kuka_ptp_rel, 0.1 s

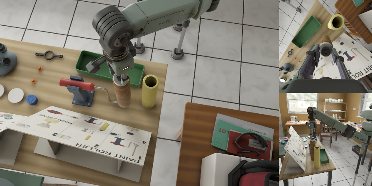R joints -26 111 75 66 75 111 4, 796 -97 1066, 0 0 -100, 77 64 0, 36. Torso joints 618. Base. Camera 1103 5 1790, -33 -5 -94, -16 99 1

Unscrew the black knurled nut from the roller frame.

PTP_REL {A1 0.03, A2 -0.12, A3 0.03, A4 0.06, A5 0.10, A6 -0.04, A7 10.90}
SET_torso({t1 0.9})
